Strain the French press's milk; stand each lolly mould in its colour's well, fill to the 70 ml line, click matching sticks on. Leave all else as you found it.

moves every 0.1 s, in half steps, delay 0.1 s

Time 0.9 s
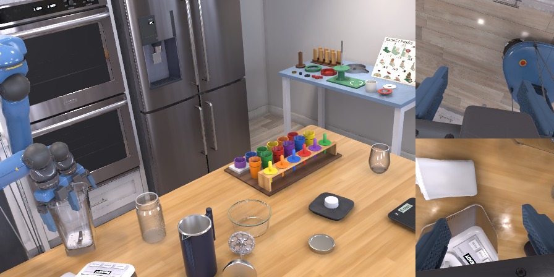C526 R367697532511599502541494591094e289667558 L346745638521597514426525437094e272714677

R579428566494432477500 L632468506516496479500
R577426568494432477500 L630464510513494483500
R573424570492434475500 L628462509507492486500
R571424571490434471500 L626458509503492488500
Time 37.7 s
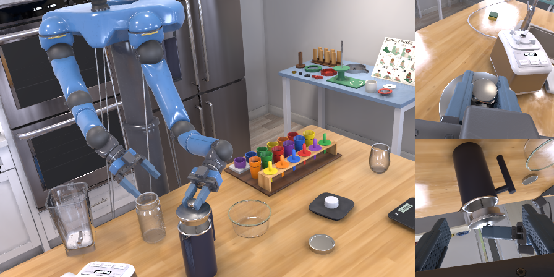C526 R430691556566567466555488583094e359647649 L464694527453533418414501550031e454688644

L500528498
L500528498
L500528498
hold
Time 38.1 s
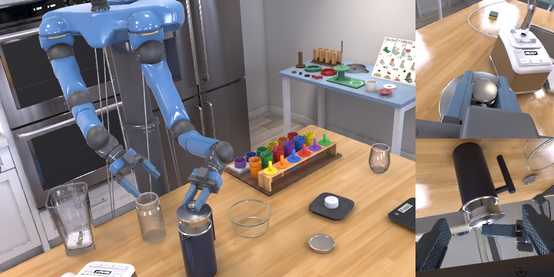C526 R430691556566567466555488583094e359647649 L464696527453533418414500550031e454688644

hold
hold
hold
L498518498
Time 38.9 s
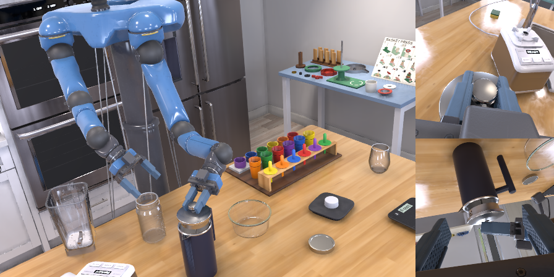C526 R430691556566567466555488583094e359647649 L464697527454533418413500548031e453688644

L500514494502470498500
L502514496502466500500
L502512498502464500500
L502512498502462498500
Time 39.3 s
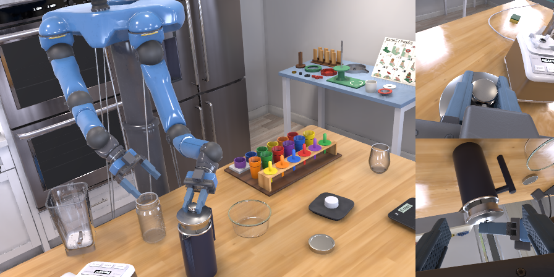C526 R430691556566567466555488583094e359647649 L465698526475534409403499526031e446695651

L504512496502462500500
L506512498502464500500
L506512498502464500500
L504512498502468500500
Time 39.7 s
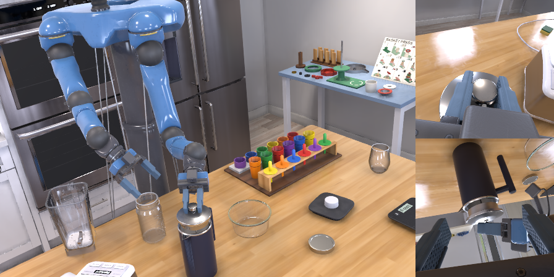C526 R430691556566567466555488583094e359647649 L466698526498534406400500502031e441698654

L502512500502474500500
L502514500500484500500
L502516500
L500520498502498500500
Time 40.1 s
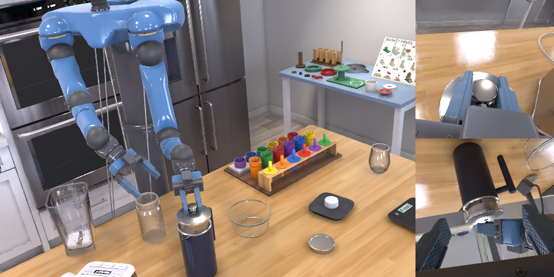C526 R430691556566567466555488583094e359647649 L466698526516534407401500483031e437699655

L500522498
L500524498
L500526496
L500528496
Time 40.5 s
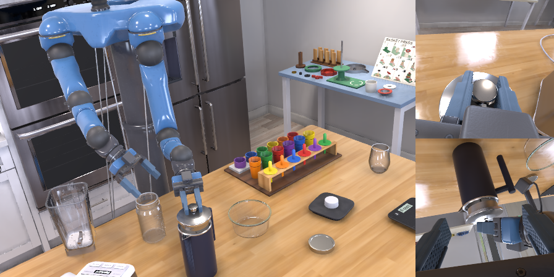C526 R430691556566567466555488583094e359647649 L467699526517533407402499482031e437699655

L500530496
L500530498
L500532498
L500534496
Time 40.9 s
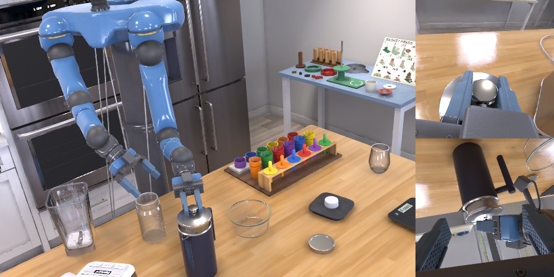C526 R429691556566567466555488583094e359647649 L466700526517532407402499482031e437699655

L500534496
L500536498
L500538498
L500540498
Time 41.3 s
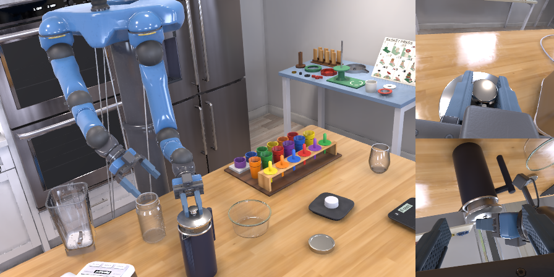C526 R429691557566567466555488583094e359647649 L466701526517532407402500482031e437699655

L500542498
L500546498
L500548498
L500552498
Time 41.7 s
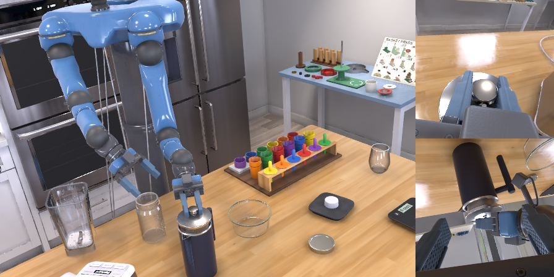C526 R429691557566567465555488583094e359647649 L466701526517530406402500482031e437699656

L500556498
L500558498
L502556498
L502558498
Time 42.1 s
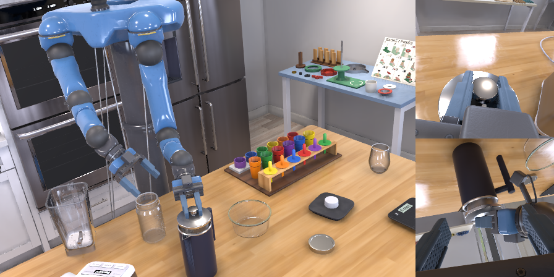C526 R429691557566567465555488583094e359647649 L466702526517530406402500482031e436699656

L502562498
L502564498
L502568498
L502570498
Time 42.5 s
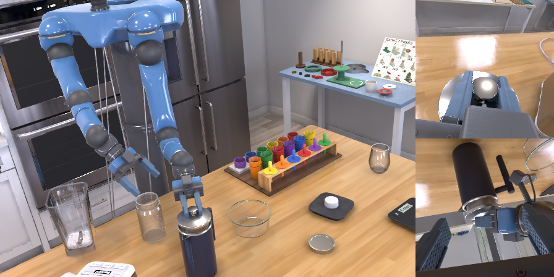C526 R429691557566567465555488583094e359647649 L466702526517529406402500482031e436699656

hold
hold
L500546498
hold
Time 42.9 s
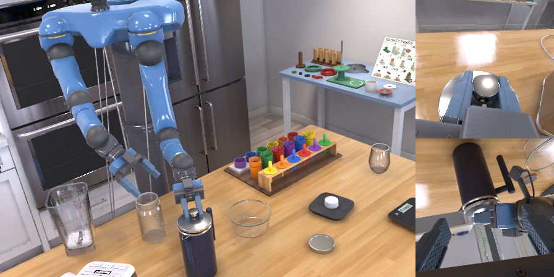C526 R429691557566567465555488583094e359647649 L466705526517530406402499482031e436700656

hold
hold
hold
hold
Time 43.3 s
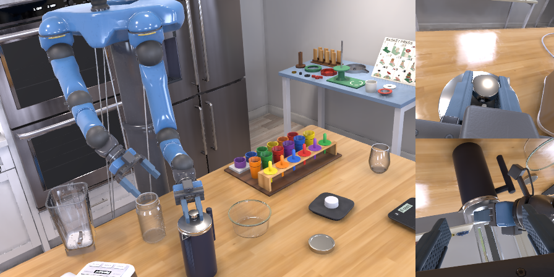C526 R429691557566567466555488583094e359647649 L466706526517531406402499482031e436700656

hold
hold
L502532500
L502534500
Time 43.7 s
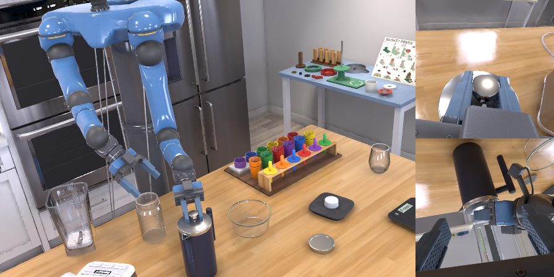C526 R429691556566567466555488583094e359647649 L466707526517531407402500482031e436700656

hold
L504536500
hold
L504536500
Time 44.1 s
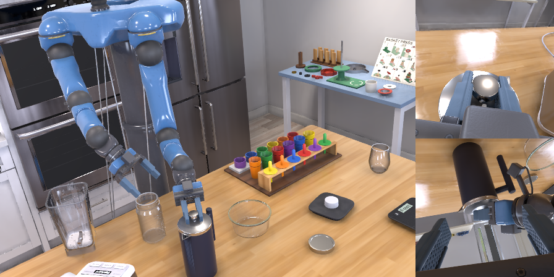C526 R429691557566567466555488583094e359647649 L466707526517531407402500482031e436700656

hold
hold
hold
hold
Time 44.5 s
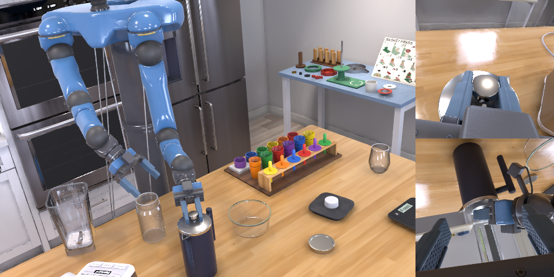C526 R429691556566567466555488583094e359647649 L466707526517531407402500482031e436700656

L504532500
L504526500
L504516500
L504508500
